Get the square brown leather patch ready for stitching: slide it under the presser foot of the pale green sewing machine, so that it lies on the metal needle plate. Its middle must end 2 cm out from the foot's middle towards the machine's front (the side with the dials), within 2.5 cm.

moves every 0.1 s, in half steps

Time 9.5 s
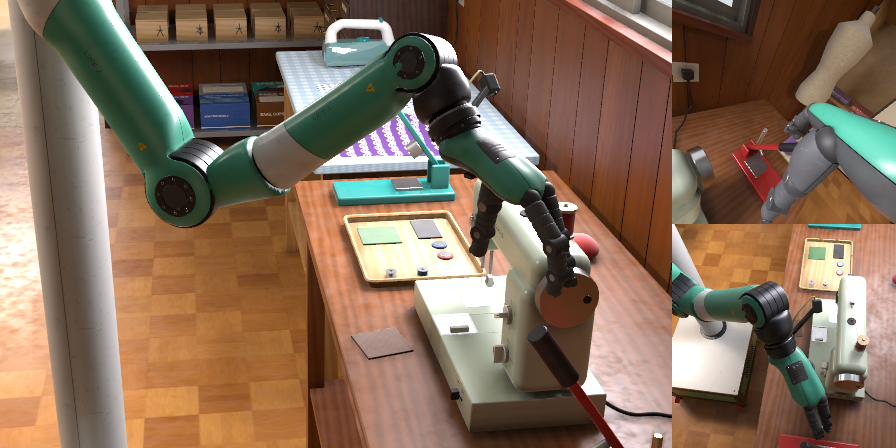C524 R557637535513599498559490420119t521486652i530630654m506630655

hold
R488500511499492498500
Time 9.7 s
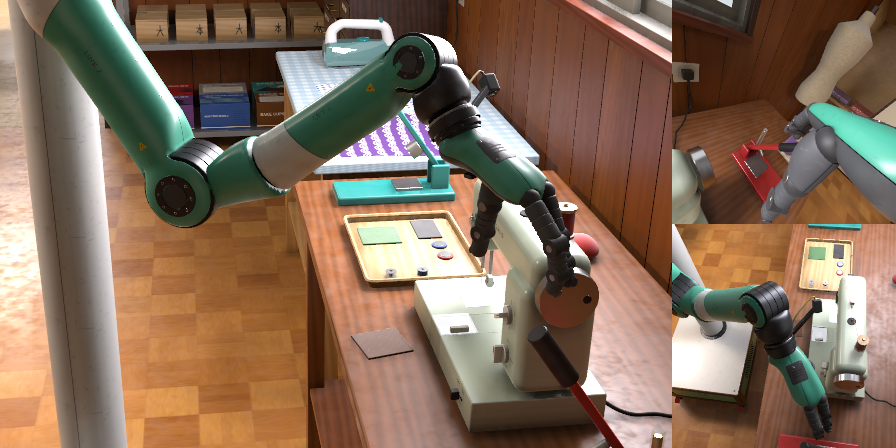C524 R557637535514599498560490420119t521486652i530630654m506630655

R473502530496478498500
R454508552492464496500
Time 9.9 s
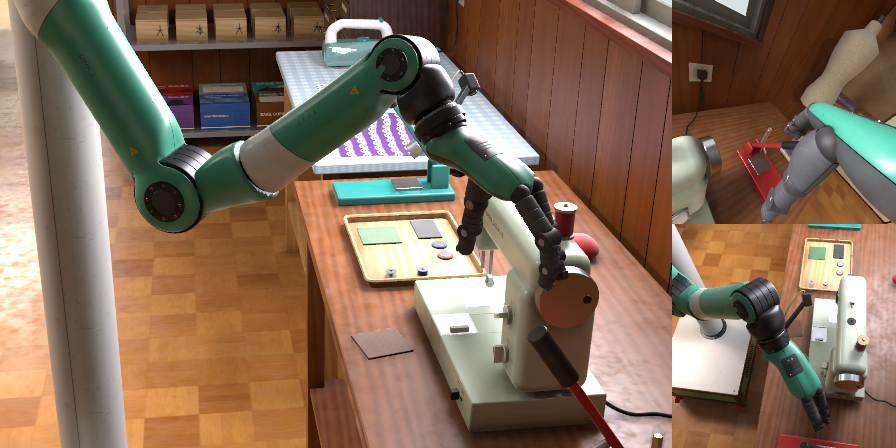C524 R553638540515599497568488427119t521486652i530630654m506630655

R438514571487454490500
R430522583485448486500
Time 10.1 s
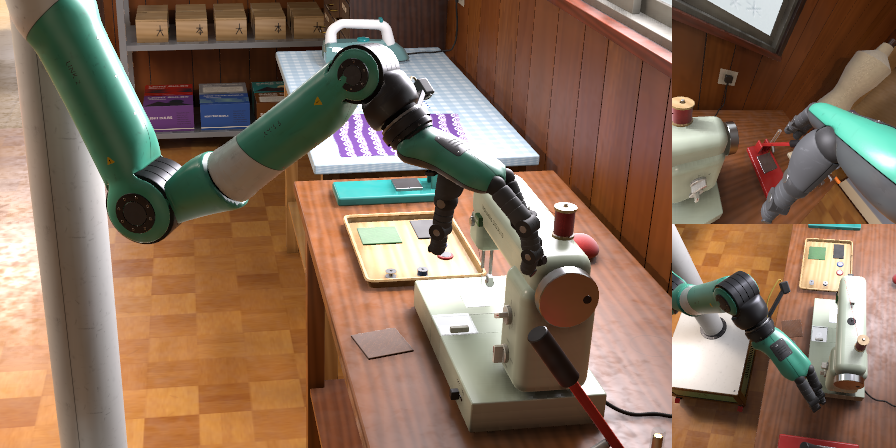C524 R545639548520598495579480442119t521486652i530630654m506630655

R428532587484448485500
R430540587485450486500
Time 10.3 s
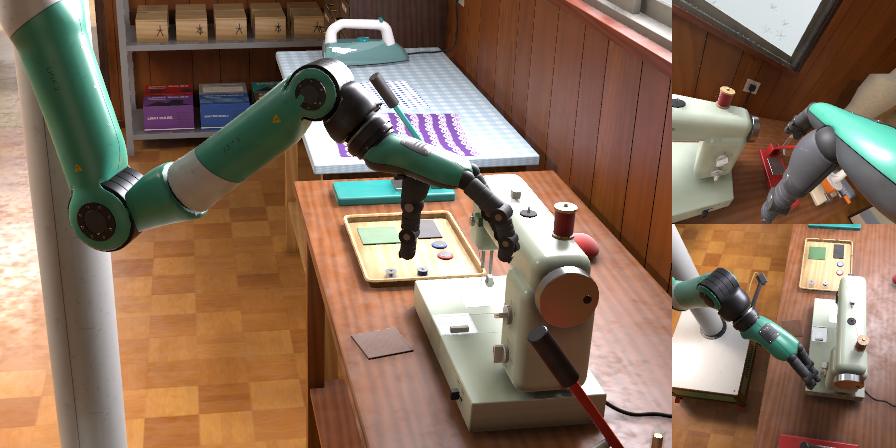C524 R538643558527596493588472460119t521486652i530630654m506630655

R432544586487452490500
R436550585488452494500
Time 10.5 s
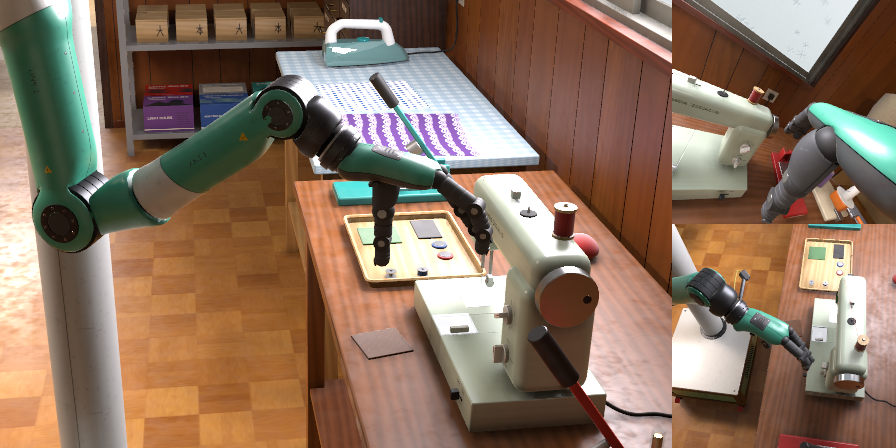C524 R531648567532595492592467478119t521486652i530630654m506630655

R439556586492454499500
R444560585494458502500
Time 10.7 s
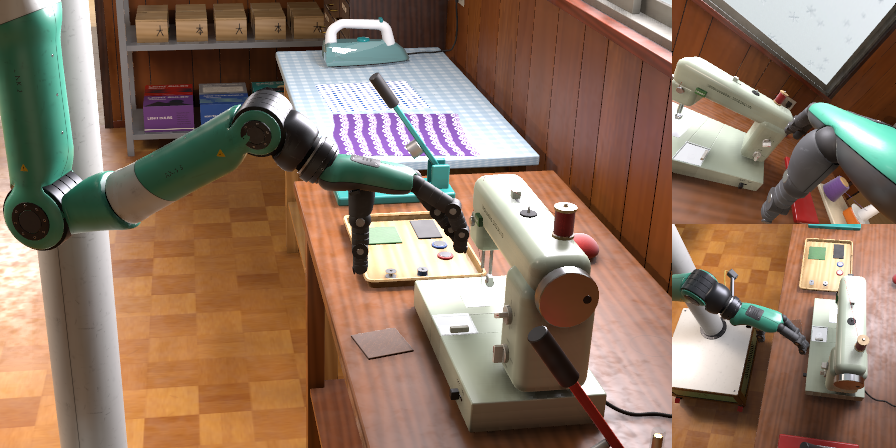C524 R524654576533594494594467496119t521486652i530630654m506630655

R447564582495460504500
R451568582495462504500
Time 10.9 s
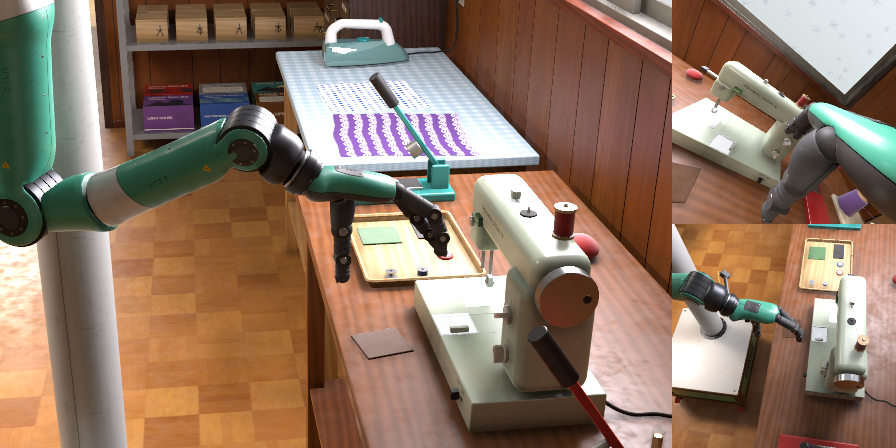C524 R518661586533594496594468511119t521486652i530630654m506630654

R456572581495464504500
R462578579498468504500
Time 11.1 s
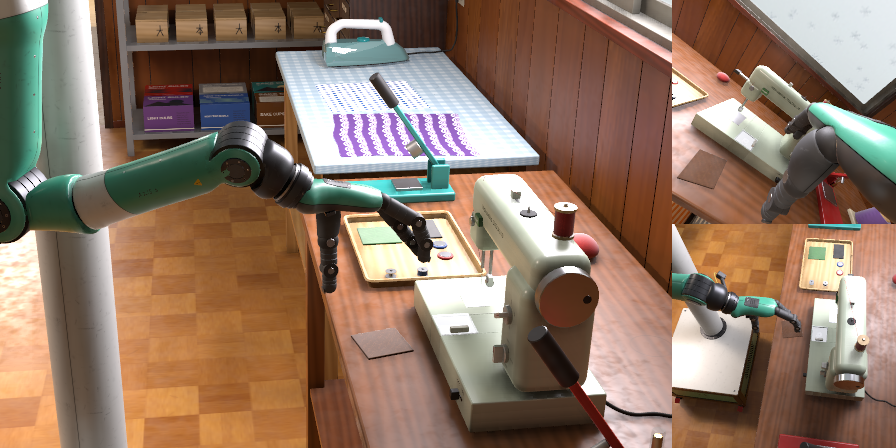C524 R513670595532595498592469524119t521486652i530630654m506630655

R468582577501470504500
R472586573502472509500
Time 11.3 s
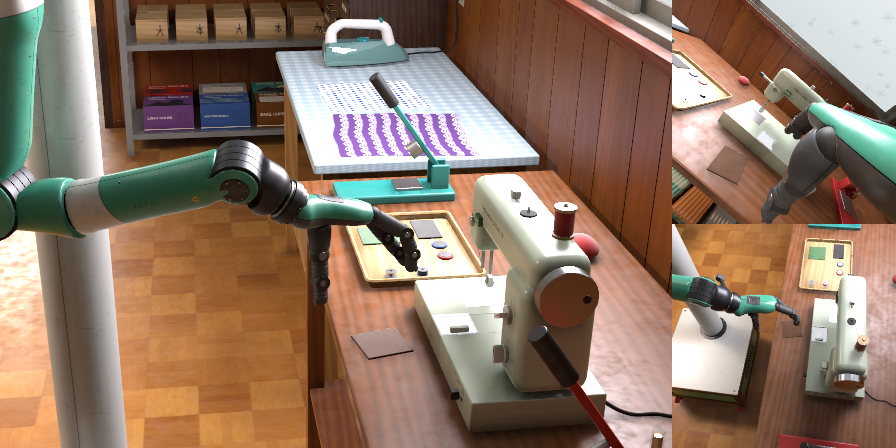C524 R510679603530595501590472533119t521486652i530630654m506630655

R480592570502478513500
R496596565503482518500
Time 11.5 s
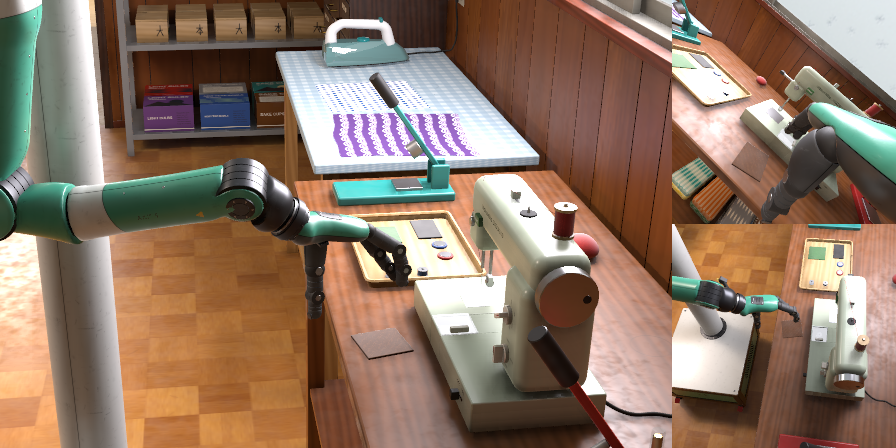C524 R508689611524597504588477540119t521486652i530630654m506630655

R509598558502488523500
R518590547503494520500
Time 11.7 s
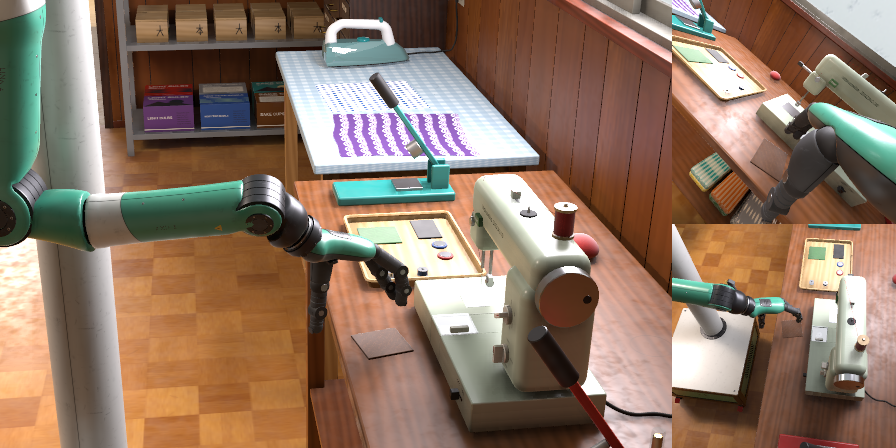C524 R509700617515599504589484543119t521486652i530630654m506630655

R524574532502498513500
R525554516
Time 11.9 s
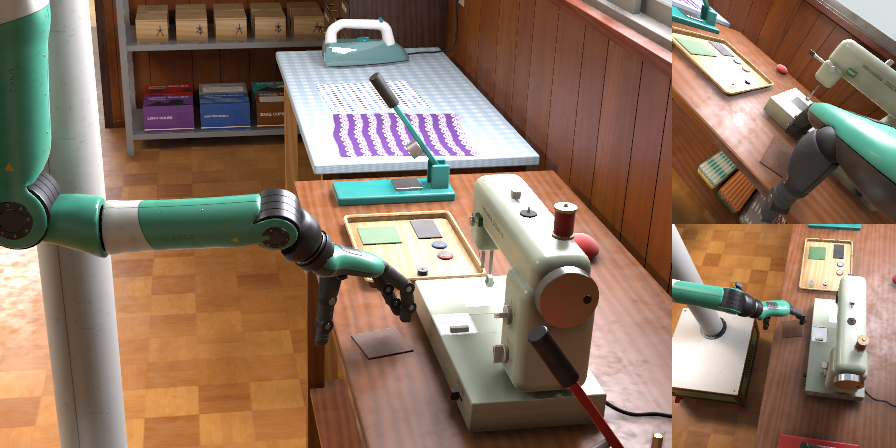C524 R511708620511599505589488544119t521486652i530630654m506630655

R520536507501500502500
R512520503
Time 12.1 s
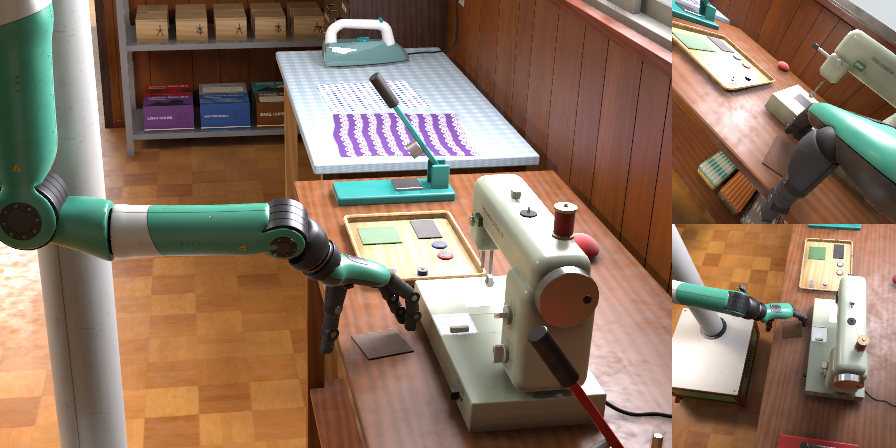C524 R513711620511599505589488544119t521486652i530630654m506630655

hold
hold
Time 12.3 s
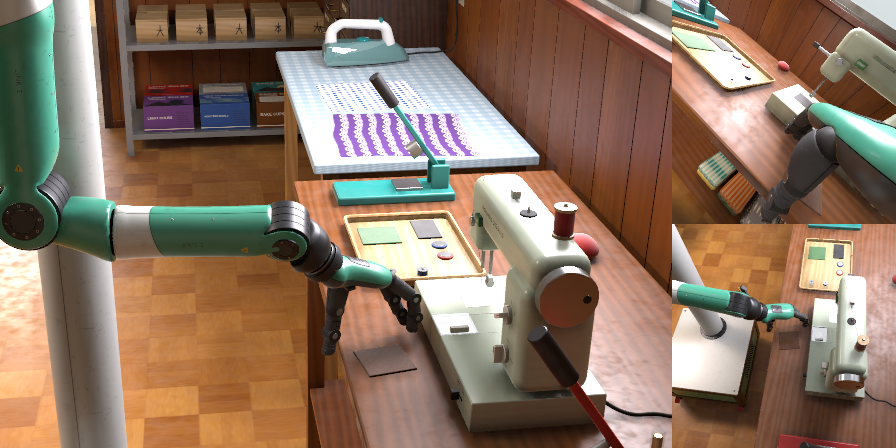C524 R513711620511599505589488544119t521486652i530630654m506630655

hold
R501490492t500501500i500499500
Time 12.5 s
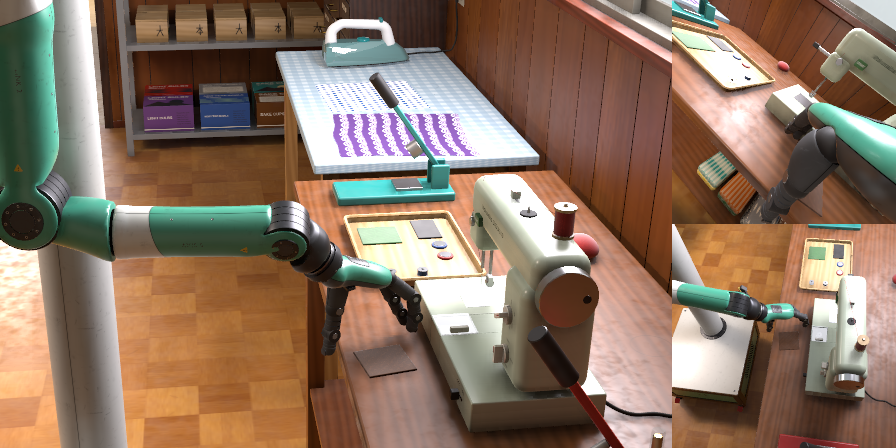C524 R513711620511599506589488544119t521486652i530630654m506630655

R503482480500502500500t500505501i500497501m500498500
R506488471500506500500t500501500i500499500
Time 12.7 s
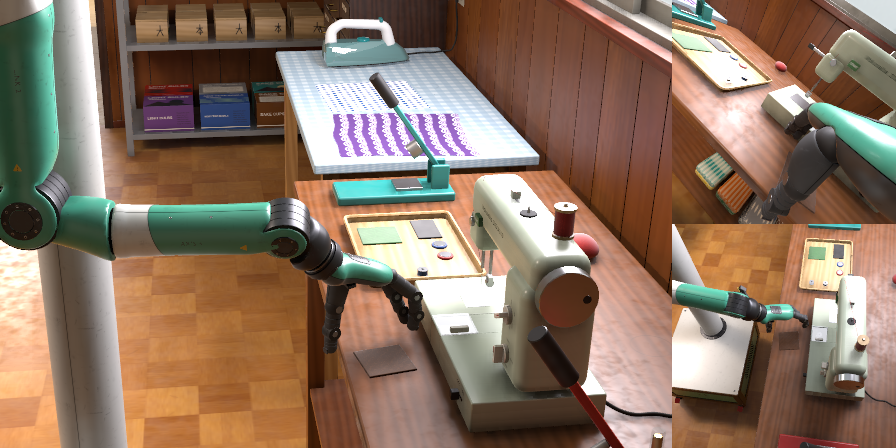C524 R514709617511599506590487543119t522489653i530628654m506629654

R506500465500508500500
R507508472
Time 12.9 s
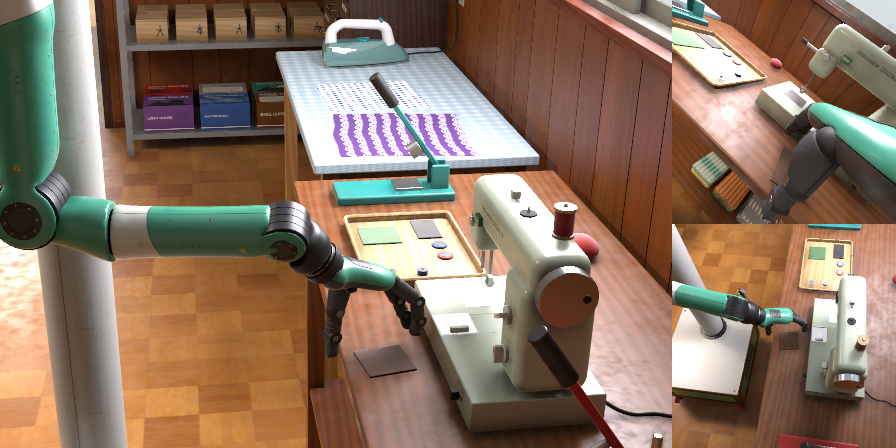C524 R515709614511599506591487540119t521488652i530628654m506629654

R504514485498502501500t500499500
R501510494
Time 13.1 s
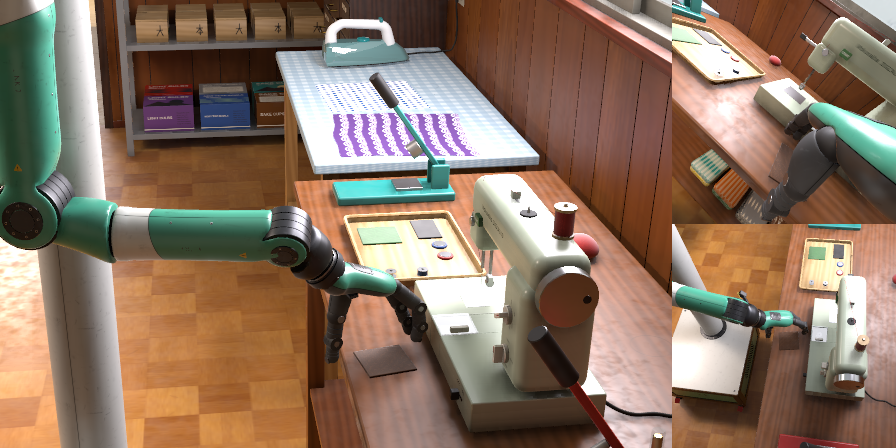C524 R515711612511599505591488540119t521488652i530628654m506629654

hold
R500500500
hold
R499500498
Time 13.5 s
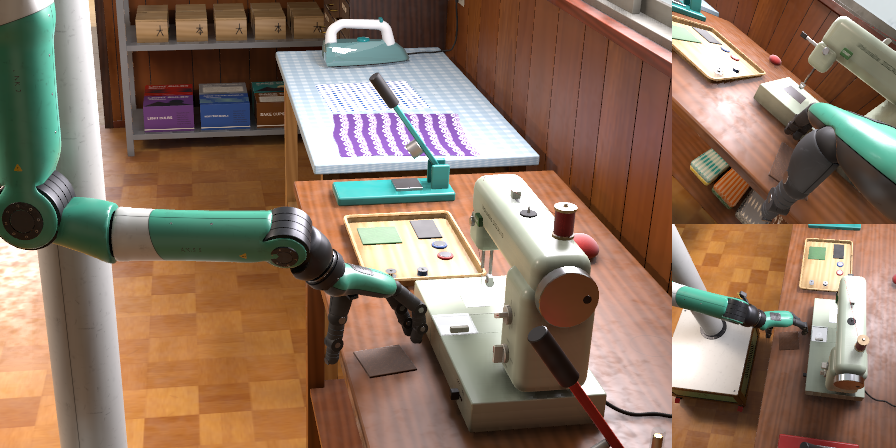C524 R515711612511599505591488540119t521488652i530628654m506629654

R501500492
R502500483
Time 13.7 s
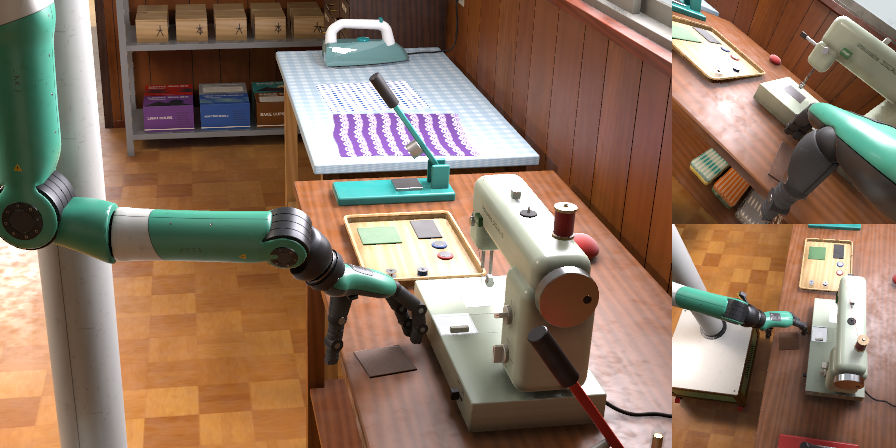C524 R515711612511599505591488540119t521488652i530628654m506629654

R504500479
R503498478500502500500
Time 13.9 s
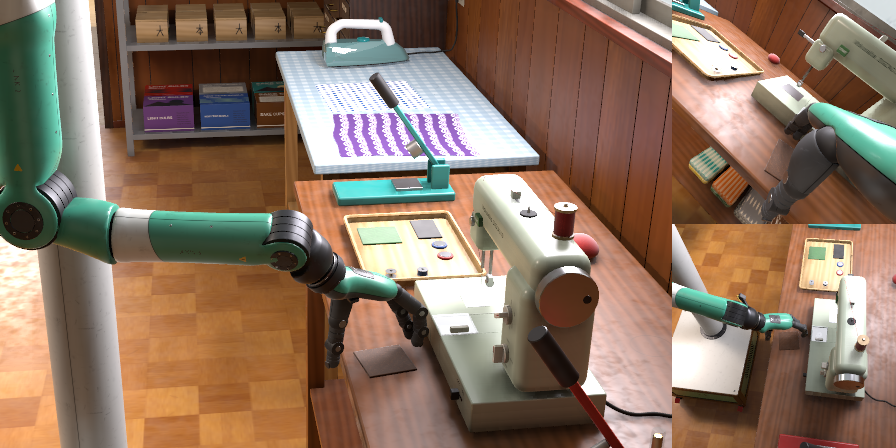C524 R515711609511599505591488540119t521488652i530628654m506629654

R503500480
R504500485
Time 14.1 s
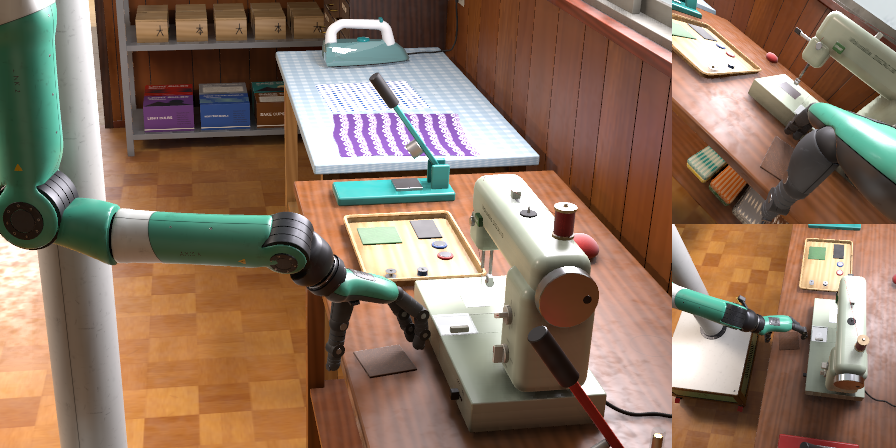C524 R516711607511599505591488539119t521488652i530628654m506629654

R501500492
hold
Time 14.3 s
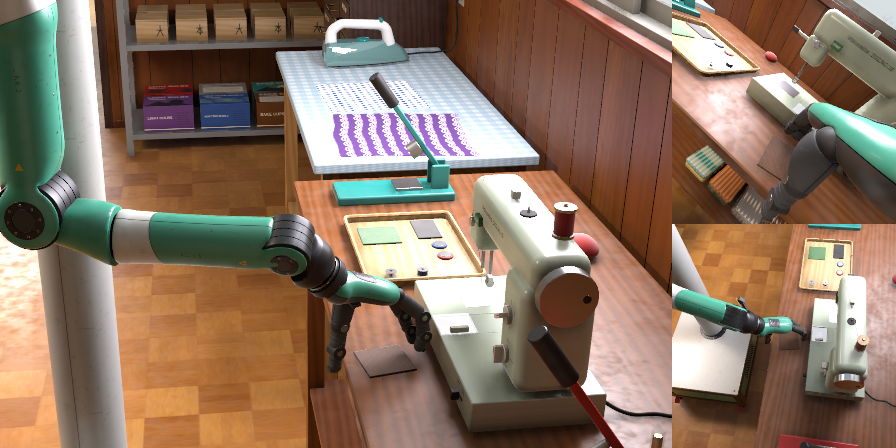C524 R516711606511599505591488539119t521488652i530628654m506629654

R500500500
hold
hold
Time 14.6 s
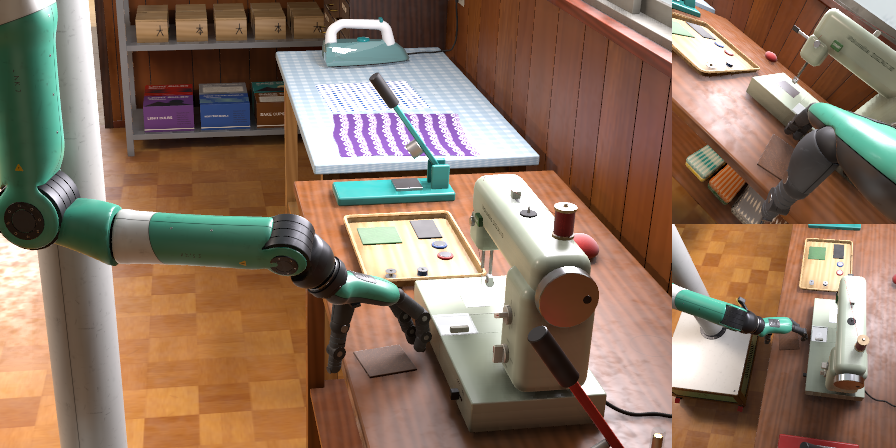C524 R516711606511599505591488539119t521488652i530628654m506629654

R499502498
R499506498500498500500
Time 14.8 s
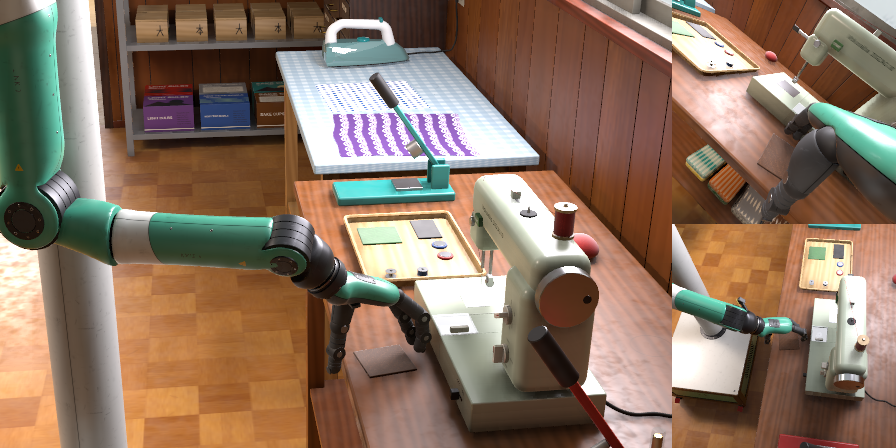C524 R516712606511599505591488539119t521488652i530628654m506629654

R499510498
R499510498
